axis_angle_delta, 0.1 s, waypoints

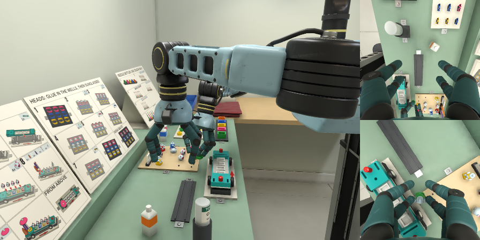R 429 -24 93, 18 29 -94, 85 -53 0, 20, tips 19 -18 131, 19 18 131, -19 19 131, -19 -19 131. L 453 258 202, 0 0 -100, 100 2 0, 69, tips 19 43 131, 19 -43 131, -19 -43 131, -19 43 131. Base. Camera 345 814 450, 16 -95 -28, -99 -16 -1

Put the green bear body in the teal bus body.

right position: -4.3 3.3 0.0; rotation: 0.00 0.01 1.00 15.4; gripper: 2.0; index: 0.0 0.0 -0.1; middle: 0.0 -0.4 -0.1; ring: 0.0 0.5 -0.1
left position: 0.0 0.1 -0.1; rotation: -0.06 -0.68 0.73 0.1; gripper: 7.0; index: 0.0 0.0 0.0; middle: 0.0 0.0 0.0; ring: 0.0 0.0 0.0
base: 0.0 -0.1 0.0
